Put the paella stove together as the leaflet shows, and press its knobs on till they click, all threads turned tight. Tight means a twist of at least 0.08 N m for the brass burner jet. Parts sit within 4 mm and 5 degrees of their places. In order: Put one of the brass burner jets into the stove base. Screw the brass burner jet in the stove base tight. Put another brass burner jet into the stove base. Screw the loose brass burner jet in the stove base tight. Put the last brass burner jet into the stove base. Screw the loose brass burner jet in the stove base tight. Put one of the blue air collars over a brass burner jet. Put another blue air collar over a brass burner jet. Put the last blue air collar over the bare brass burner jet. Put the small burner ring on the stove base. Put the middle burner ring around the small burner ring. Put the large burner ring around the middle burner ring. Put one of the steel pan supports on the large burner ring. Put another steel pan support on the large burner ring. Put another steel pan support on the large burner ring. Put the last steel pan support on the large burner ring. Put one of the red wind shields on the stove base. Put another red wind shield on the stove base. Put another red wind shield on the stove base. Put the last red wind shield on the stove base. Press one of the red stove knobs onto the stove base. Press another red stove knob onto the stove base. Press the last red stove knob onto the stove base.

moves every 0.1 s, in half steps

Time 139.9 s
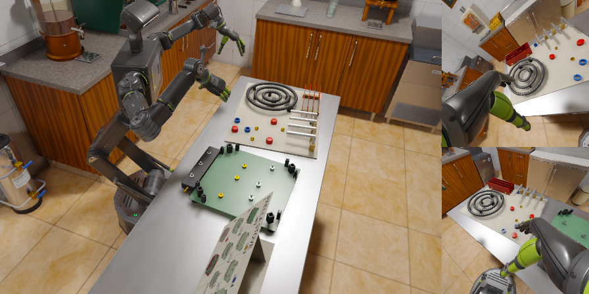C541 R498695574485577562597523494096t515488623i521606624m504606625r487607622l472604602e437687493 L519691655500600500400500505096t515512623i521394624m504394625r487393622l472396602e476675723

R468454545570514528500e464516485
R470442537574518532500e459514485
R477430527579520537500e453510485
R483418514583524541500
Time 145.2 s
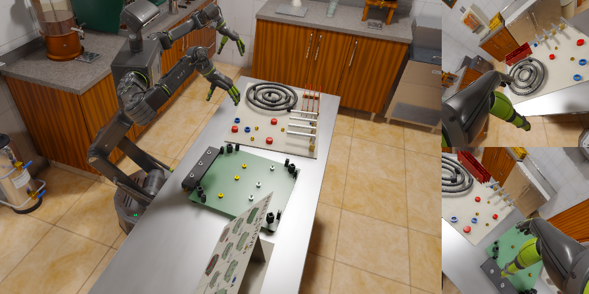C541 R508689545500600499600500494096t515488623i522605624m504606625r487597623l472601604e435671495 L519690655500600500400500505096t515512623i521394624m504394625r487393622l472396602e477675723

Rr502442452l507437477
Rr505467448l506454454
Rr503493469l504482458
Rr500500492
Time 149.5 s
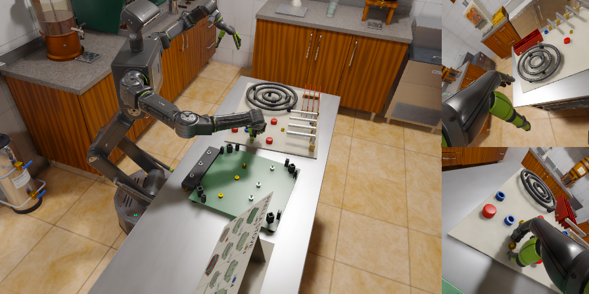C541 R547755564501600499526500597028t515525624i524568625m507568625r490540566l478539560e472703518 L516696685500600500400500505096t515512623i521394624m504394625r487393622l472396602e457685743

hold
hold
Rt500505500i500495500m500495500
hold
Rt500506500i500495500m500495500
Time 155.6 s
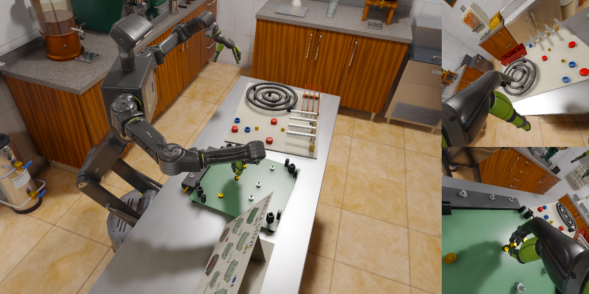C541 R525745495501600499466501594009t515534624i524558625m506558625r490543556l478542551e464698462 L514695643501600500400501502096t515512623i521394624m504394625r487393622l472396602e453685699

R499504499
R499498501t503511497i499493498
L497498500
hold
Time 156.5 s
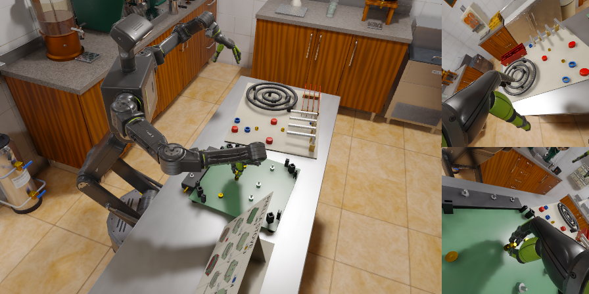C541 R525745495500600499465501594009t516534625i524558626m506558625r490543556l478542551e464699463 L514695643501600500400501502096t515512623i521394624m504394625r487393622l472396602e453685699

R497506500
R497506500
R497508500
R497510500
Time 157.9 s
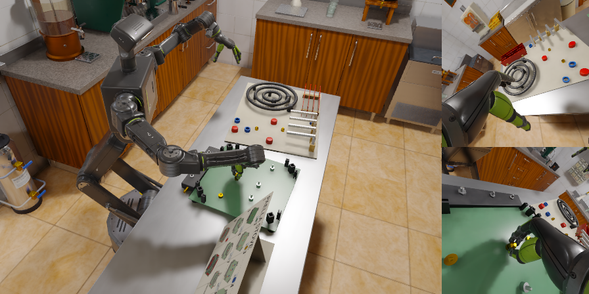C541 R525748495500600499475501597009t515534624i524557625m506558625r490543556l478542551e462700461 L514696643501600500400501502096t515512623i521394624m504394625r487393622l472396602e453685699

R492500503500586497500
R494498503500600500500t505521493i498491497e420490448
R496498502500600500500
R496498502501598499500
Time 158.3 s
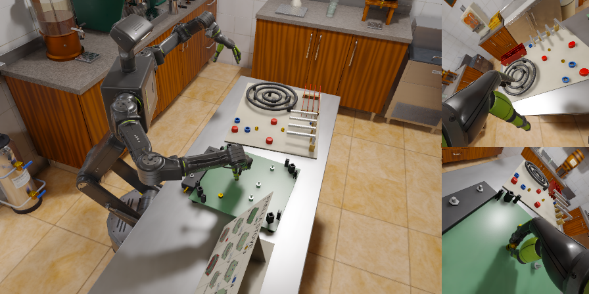C541 R525748495501600498541501591008t512534624i523556625m506558625r490543556l478542551e446699450 L514695643501600500400501502096t515512623i521394624m504394625r487393622l472396602e453685699

R496498504501592499500
R496498504500584500500
R496498504500580500500t507520493i498491496m499490495
R496498504500580500500
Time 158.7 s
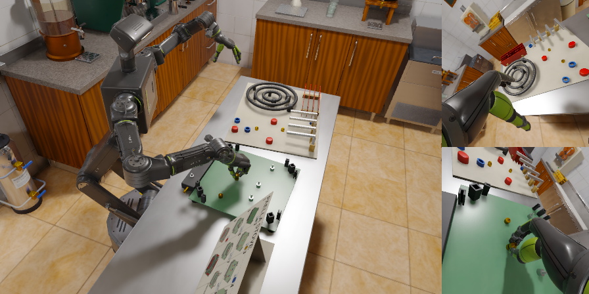C541 R525748495501600499587500549008t513535624i524556625m506559626r490543556l478542551e437697447 L514695643501600500400501502096t515512623i521394624m504394625r487393622l472396602e453685699

R496498504500580500500
R497498503500580500500
R497498503500588500500
R497498503500596500500
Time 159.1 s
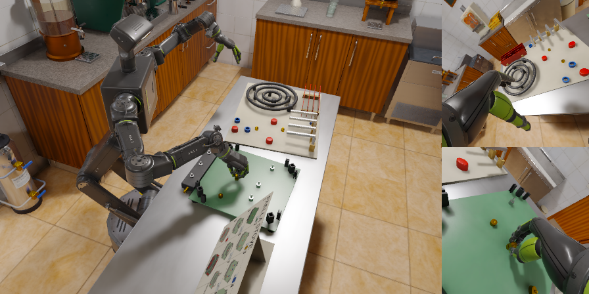C541 R525748495501600500599499490008t514536624i524557625m506559625r490543556l478542551e440697448 L514695643501600500400501502096t515512623i521394624m504394625r487393622l472396602e453685699

R497498503500606500500t507518493i497488495e576504537
R499498501499610501500
R499498501499612501500
R497500503499612501500e588498565
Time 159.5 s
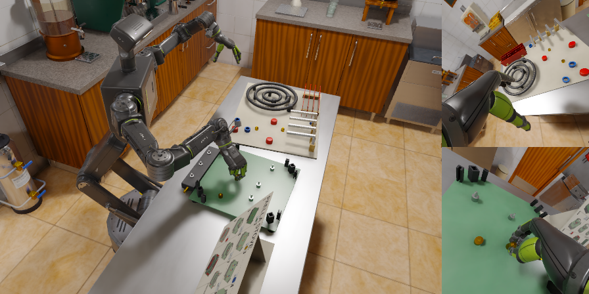C541 R525748495502600500562499422008t516535624i523558625m505558625r490543556l478542551e457699457 L514695643501600500400501502096t515512623i521394624m504394625r487393622l472396602e453685699

R497500503500612503500e582474568
R497500503500610503500t502518493e572456569 Le501500499
R496502504499612504500e564446572
R494502503499610504500m500492497e551446568
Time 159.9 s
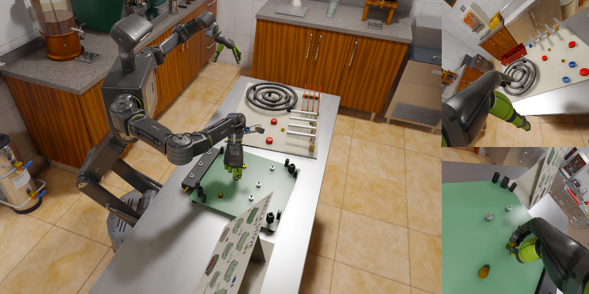C541 R525748495502600500485500401008t517535624i523559625m505557624r490543556l478542551e472691471 L514695643501600500400501502096t515512623i521394624m504394625r487393622l472396602e453685699

R494500503499598501500e541460559
R494500503499582501500e528472546
R494502503501550501500t500518494m500494497
R494500503501520501500e509496514
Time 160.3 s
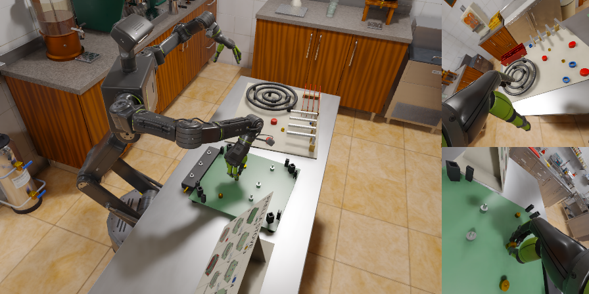C541 R525748495502600499433500426008t518535624i523559625m506556625r490543556l478542551e477684479 L514696643501600500400501502096t515512623i521394624m504394625r487393622l472396602e453685699

hold
hold
R496500502t500516494i498489496m500495498
R497498500500494500500t500507498i499495498m500498499e502486507
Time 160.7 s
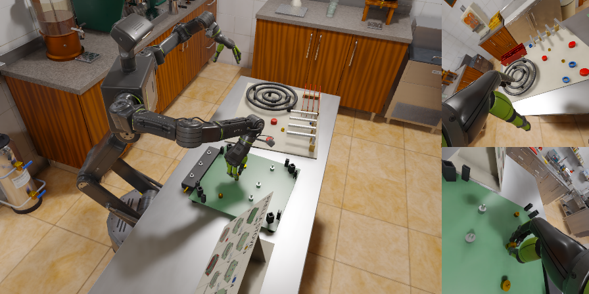C541 R525748495502600499431500428008t517535624i523558625m506556624r490543556l478542551e478684480 L514695643501600500400501502096t515512623i521394624m504394625r487393622l472396602e453685700

R497498500500470500500t500499500i500501500m500501500e497476503
R496498502500444500500t500497500i500503500m500503500
R496500502500418500500t500495500i500504500m500505500e478476476
R497500500500402500500t498493500i500507500m500510501r500498504l500498503
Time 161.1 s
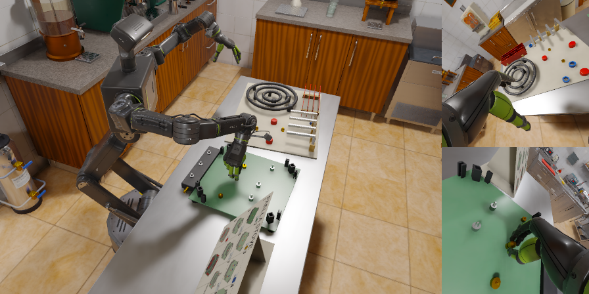C541 R525748495502600499463500407015t518531624i524563625m506559624r490543556l478542551e475678477 L514695643501600500400501502096t515512623i521394624m504394625r487393622l472396602e453685699

R499498499500394500500t498495500i500507500r500499503l500499503
R499496499500392500500i500504500m501505500r500498507l501498505
R497496500500394500500t499500500i499500500r500500504
R499498501500394500500i500498500r500500504l500500503
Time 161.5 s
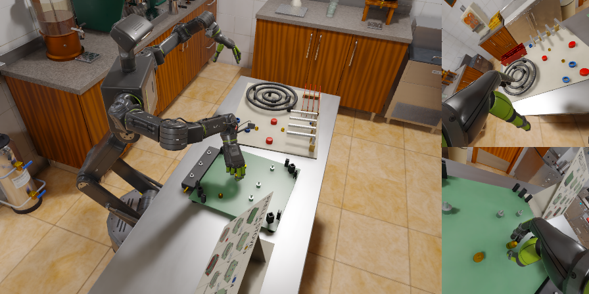C541 R525748496501600499541499409026t516526624i524568625m506567625r490541562l478540556e464677466 L514695643501600500400501502096t515512623i521394624m504394625r487393622l472396602e453685699

R497498500501394499500r500500502l500500503e425510436
R497498500501394499500r500500502l500500502
R497496500501396499500
R497498497500400500500r500499501l501500501
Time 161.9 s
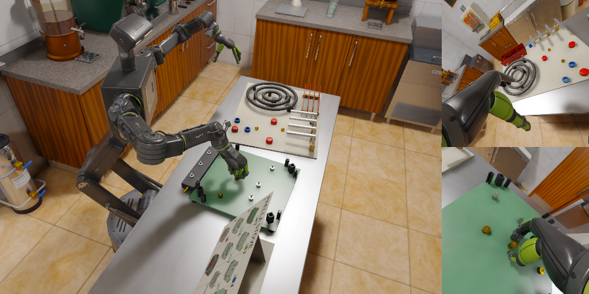C541 R525748496501600499594499465025t515527625i524567625m507567625r490541564l478540558e448680453 L514695643501600500400501502096t515512623i521394624m504394625r487393622l472396602e453685699

R500498497501410499500r500499501
R500498497501422499500
R500498497501430499500r500500501l500499501
R500496497500432500500r500500501
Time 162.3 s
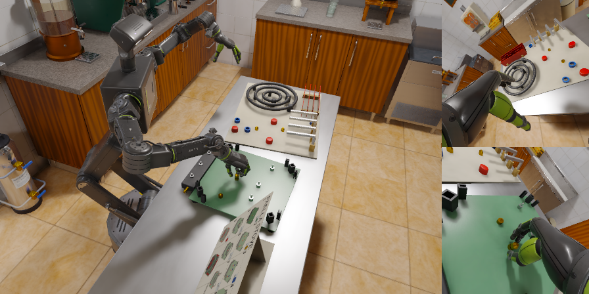C541 R525748496501600499597499526025t515527625i524567625m507567625r490541565l479539559e439684448 L514695643501600500400501502096t515512623i521394624m504394625r487393622l472396602e453685699

R499498499500434500500
R499498499500434500500
R499498499500430500500
R500496500501426499500
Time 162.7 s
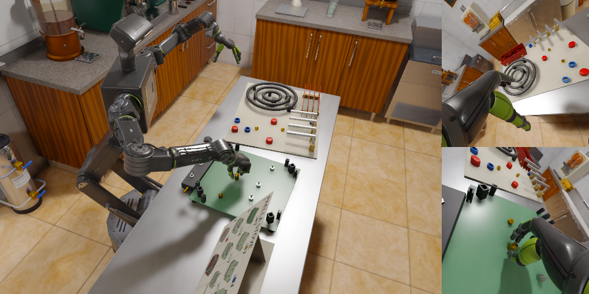C541 R525748495500600498573501569025t515527625i524567625m507567625r490540566l479539560e441686448 L514695643501600500400501502096t515512623i521394624m504394625r487393622l472396602e453685699

R499498501501422499500
R499498501500410500500
R497498500500400500500e574508541
R499498501500394500500
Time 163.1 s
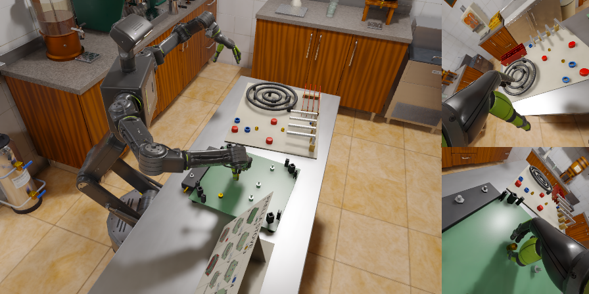C541 R525748495501600499516501599025t515527625i524567625m507567625r490540566l479539560e452689454 L514695643501600500400501502096t515512623i521394624m504394625r487393622l472396602e453685699

R499498501500392500500e592506566
R497500500499392501500
R497500500499390501500e582504582
R497500500499392501500
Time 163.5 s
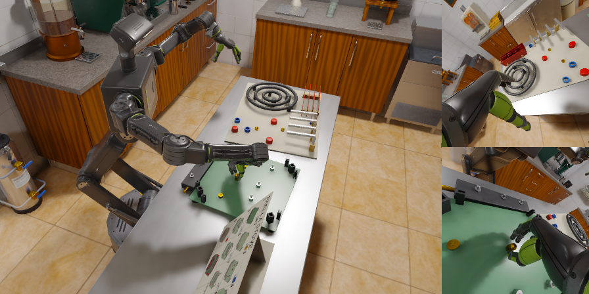C541 R525749495501600500441501580025t515527625i524567625m507567625r490540566l479539560e470691468 L514696643501600500400501502096t515512623i521394624m504394625r487393622l472396602e453685699

R497498500497394500500e557494574
R497498500497406500500
R499498499497424500500
R497500497497454500500
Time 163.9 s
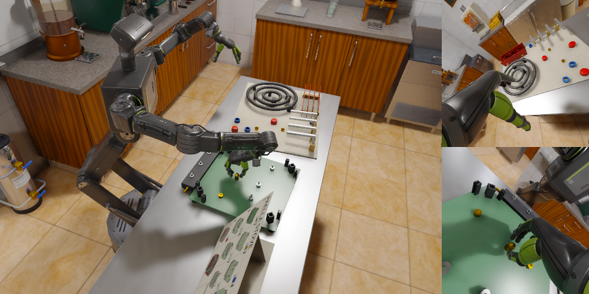C541 R525748496501600500403501525025t515527625i524567625m507567625r490540566l479539560e478690480 L514695643501600500400501502096t515512623i521394624m504394625r487393622l472396602e453685699

R497498497
hold
hold
R499498499500500500500t500505500i500495500m500496500
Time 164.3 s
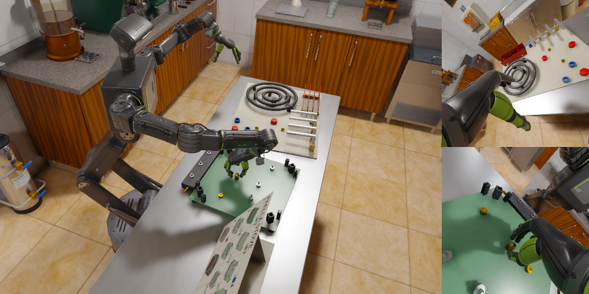C541 R525748496501600499401501517025t515527625i524567625m507567625r490540566l479539560e479690481 L514695643501600500400501502096t515512623i521394624m504394625r487393622l472396602e453685699

hold
Rt500505500i500495500m500496500
Rt499500500i500495500m500496501
Ri500495500m500496500
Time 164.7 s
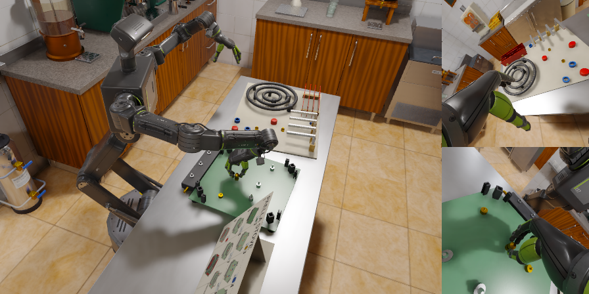C541 R525748496501600499401501517017t515530625i524561626m507562625r490540566l479539560e479690481 L514695643501600500400501502096t515512623i521394624m504394625r487393622l472396602e453685699

Ri500495500m500495500
Ri500494500m500494500
Ri500499499
Rm500495500
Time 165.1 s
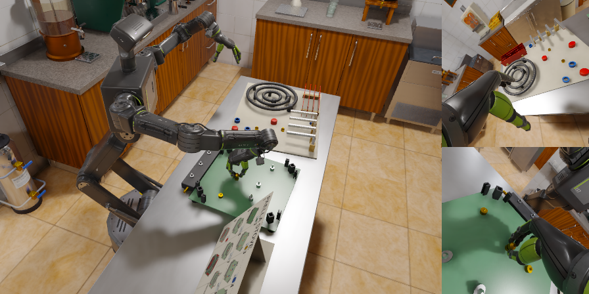C541 R525748495501600499401501517013t515529625i524557626m507556626r490540566l479539560e479690481 L514695643501600500400501502096t515512623i521394624m504394625r487393622l472396602e453685699

Rt500504499i499497499m500499499
Rt501509498i499493499m500497498r500500499l500500499
Rt501514496i498491498m499495497r500500497l501500497
R497498500500504500500t501516496i498490497m499494497
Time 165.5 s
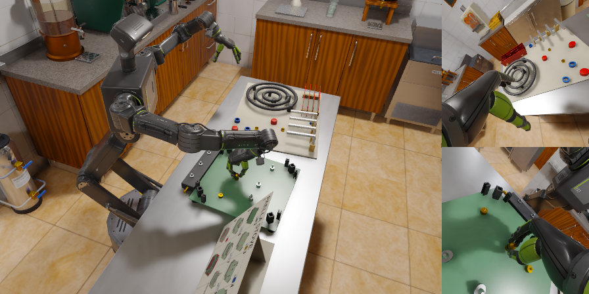C541 R525748495501600499401501517010t515531624i524556626m506554625r490540565l479539559e479690481 L514695643501600500400501502096t515512623i521394624m504394625r487393622l472396602e453685699

R497498500500526500500r500500497l501501497
R497498500500554500500r500500497l501501497
R497498500499580499500e477502464
R497498500499598499500r500500497l500500498
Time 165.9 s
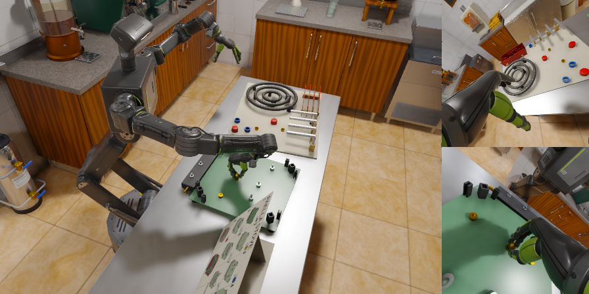C541 R525748495501600498414501551008t513531625i525555626m506554624r490540561l479540555e476691476 L514695643501600500400501502096t515512623i521394624m504394625r487393622l472396602e453685699

R497498500501606499500t504517494i497491496m500494497l500500498e446498432
R496498499501606499500t504519494i497490496m500493497r500501497l500500498
R496496499501608499500t505521493i497489496l500501498
R494496500501608499500r500501498e415492430
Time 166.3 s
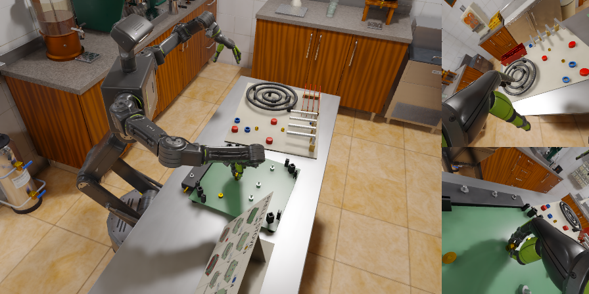C541 R525749496501600498475502597008t513531624i524554626m506554625r490541558l479540553e462690461 L514695643501600500400501502096t515512623i521394624m504394625r487393622l472396602e453685700

R494496500500608500500m499492496l500501499
R494496500500606500500r499501499l500501499
R493496502501596499500e430486463
R492496503500582497500
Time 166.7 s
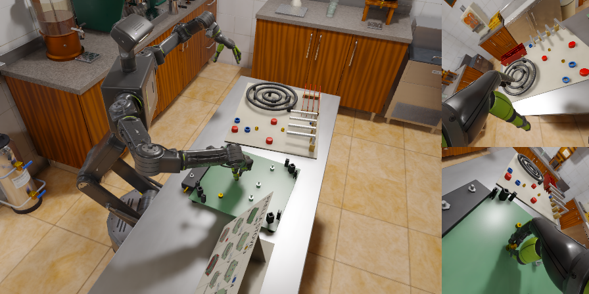C541 R526749495500600499550501587007t513532624i524554626m506554625r490542557l478541551e445688450 L514695643501600500400501502096t515512623i521394624m504394625r487393622l472396602e453685700

R492496503499576499500t507520493i497489495m500491495r500501499e463476487
R492496503500570500500
R492496506500566500500
R492496506500564500500e494504497
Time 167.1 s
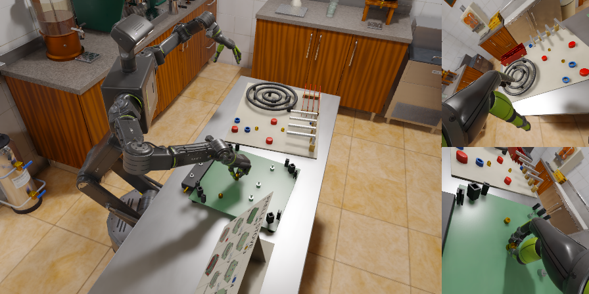C541 R526749495501600499587499549007t513533624i524555626m506555625r490543556l478541551e439684448 L514695643500600500400500502096t515512623i521394624m504394625r487393622l472396602e453685699

R490496507499568501500e500518497
R492496506499574501500e508522500
R493494507499578499500t506518494i496486495m499489495e524524507
R493496507499588499500t506517494m499488494
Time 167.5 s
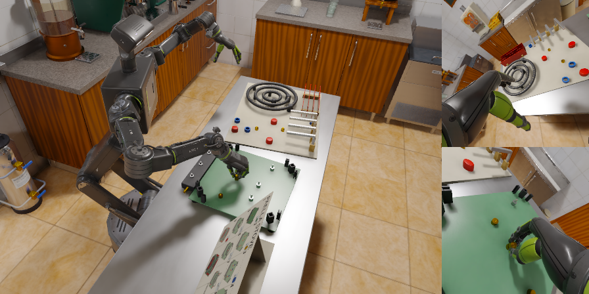C541 R525749495501600500600499497007t514534624i524557626m506556625r490543556l478541551e440688448 L514695643501600500400501502096t515512623i521394624m504394625r487393622l472396602e453685699

R495496509500596500500
R496496507499602501500
R496496507499604501500i497483493e589490555
R496498507499606501500e591480567
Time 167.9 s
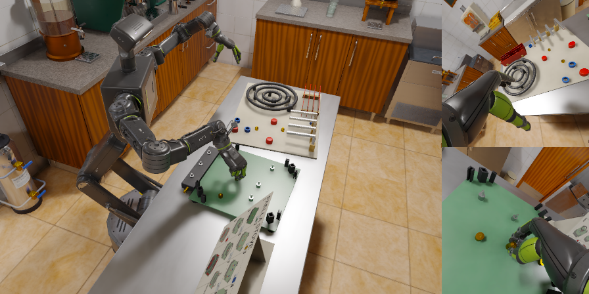C541 R525749495502600501572499430007t517534624i524558627m506555625r490543556l478541551e455688456 L514695643501600500400501502096t515512623i521394624m504394625r487393622l472396602e453685700

R497498509497608503500t502517494m500490495e586484572
R497496509497606503500e575498569
R497498509500606503500e565484571
R497500509500606503500e557466574
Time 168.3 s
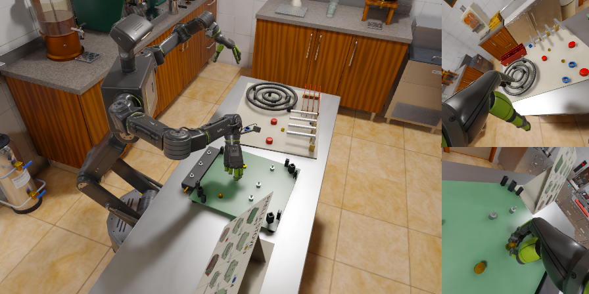C541 R525749495502600500500500400007t516533624i525556626m507555625r490543556l478541551e470685469 L514695643501600500400501502096t515512623i521394624m504394625r487393622l472396602e453685699

R497498506499604501500e548466571
R497498506499594501500e538482559
R497498506500576503500e526496542
R499498504501544501500
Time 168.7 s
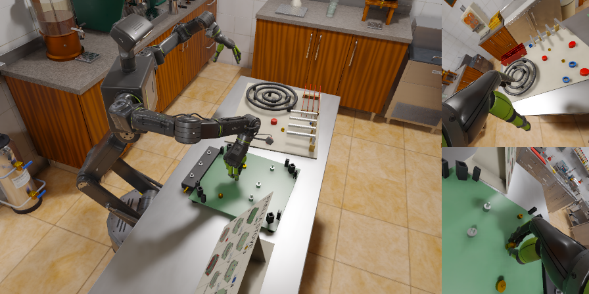C541 R525748495502600499436500423007t517533624i525556626m507554625r490543556l478541551e477680481 L514695643501600500400501502096t515512623i521394624m504394625r487393622l472396602e453685699

Rt501518494m498492496
R499498504500502500500
hold
Rt501515495i496488495m500494497
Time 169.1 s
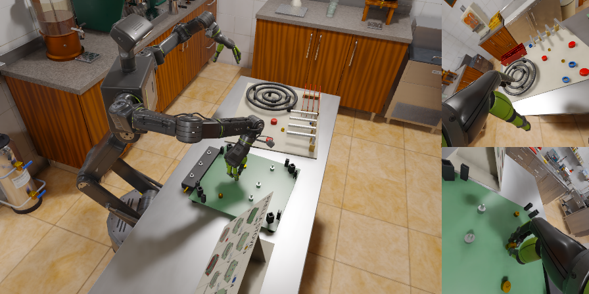C541 R525748495502600499431500428007t516533624i525556626m505554625r490543556l478541551e478680482 L514695643501600500400501502096t515512623i521394624m504394625r487393622l472396602e453685700

R497498503t501506499i498495499m500498499
R497498500500494500500t500499500i500501500m500501500
R497498500500472500500t500497500i500503500m500503500
R497498500500446500500t500495500i500504500m500505500
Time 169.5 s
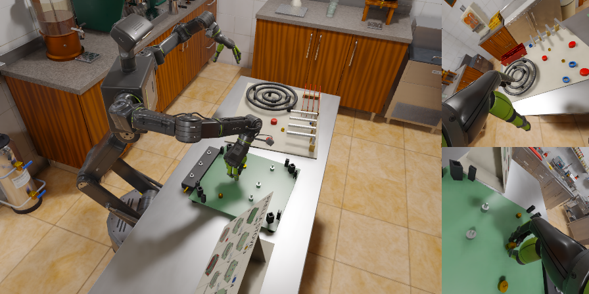C541 R525748495502600499441500419012t516531624i525559627m506556625r490543556l478541551e477680481 L514695643501600500400501502096t515512623i521394624m504394625r487393622l472396602e453685700

R497498500500420500500t500491499i501513499m501512500r500498503l500499503
R499498501501402499500t499496500i500512498r500498507e470476465
R499498501500394500500t499499500i499506499l501497504
R497496500500392500500t499502500i498499499m500502500r500500503l501499504e451482447
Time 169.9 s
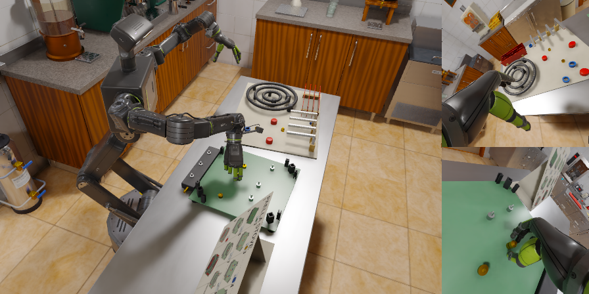C541 R525748496502600499510499400028t515525624i525570625m507567625r490541562l479539555e471675473 L514695643501600500400501502096t515512623i521394624m504394625r487393622l472396602e453685700

R497498500500394500500i499497500r500500502l501499504e442504436
R499496501500394500500t500501500r500500502
R499498501500394500500i500499500r500500502l500500502
R499496499501394499500r500500502e417534431
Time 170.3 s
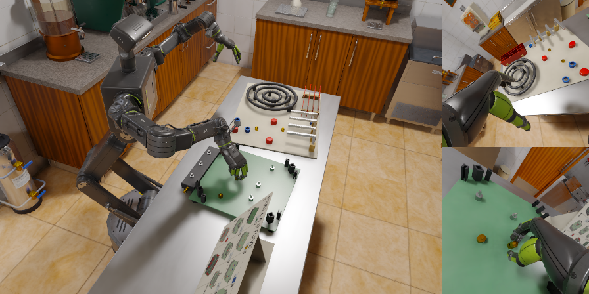C541 R525748496501600499579499438026t515527624i524567625m506567625r490541565l479539559e457677459 L514695643501600500400501502096t515512623i521394624m504394625r487393622l472396602e453685699

R497498497501396499500l500500501
R497498497501400499500
R499496499501410499500
R500498497501422499500
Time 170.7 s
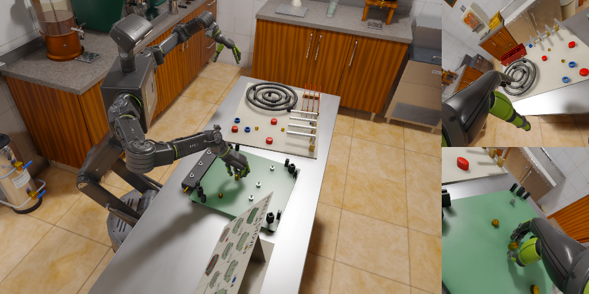C541 R525748496501600499600499504026t515527624i524567625m506567625r490541566l479539559e442684449 L514695643501600500400501502096t515512623i521394624m504394625r487393622l472396602e453685699

R500498497500428500500
R499498499500430500500
R499498499501432499500
R499498499501434499500
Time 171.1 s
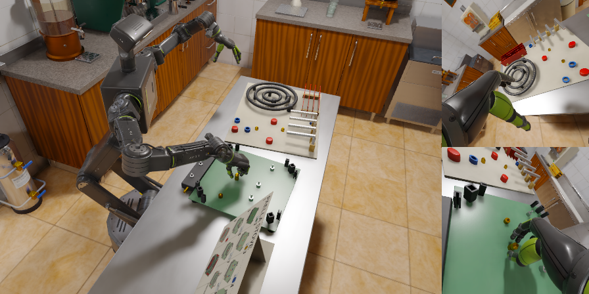C541 R525749496501600499585500553026t515527624i524567625m506567625r490541566l479539559e438686448 L514695643501600500400501502096t515512623i521394624m504394625r487393622l472396602e453685699

R499498499500430500500
R500498500500426500500
R499498501500422500500
R497498500500412500500e557508527
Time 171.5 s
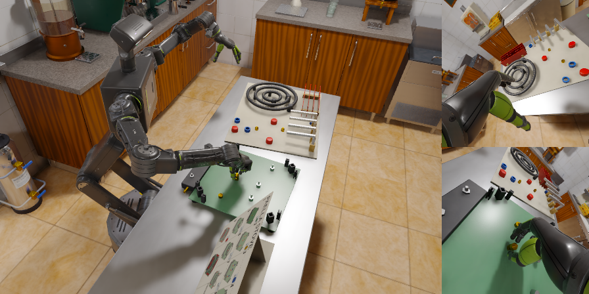C541 R525749495501600499544501590026t515527624i524567625m506567625r490541566l479539559e444689450 L514695643501600500400501502096t515512623i521394624m504394625r487393622l472396602e453685699

R497498500500402500500
R499498501500394500500
R499500501500392500500e590508565
R499498501500392500500
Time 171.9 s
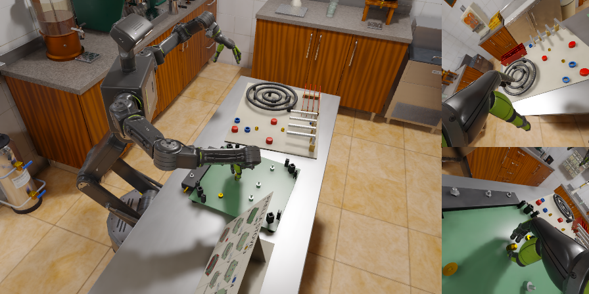C541 R525749495501600499469501595026t515527624i524567625m506567625r490541566l479539559e461691460 L514695643501600500400501502096t515512623i521394624m504394625r487393622l472396602e453685699

R497498500500392500500
R497500500499392501500e574502582
R497500500497392500500
R499498499497404500500
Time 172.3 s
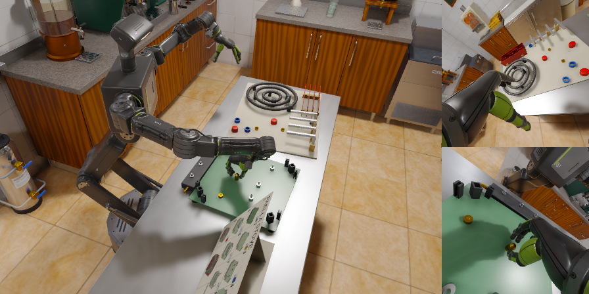C541 R525749496501600500411501545026t515527624i524567625m506567625r490541566l479539559e475691475 L514696643501600500400501502096t515512623i521394624m504394625r487393622l472396602e453685699

R497498497497422500500e528490543
R497498497497452500500
hold
hold
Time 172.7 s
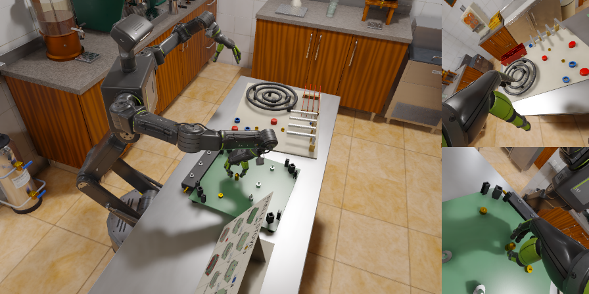C541 R525748496501600499402501517026t515527624i524567625m506567625r490541566l479539559e479690480 L514695643501600500400501502096t515512623i521394624m504394625r487393622l472396602e453685699

hold
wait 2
Rt500505500i500496500m500496500
hold
Ri500496500m500496500
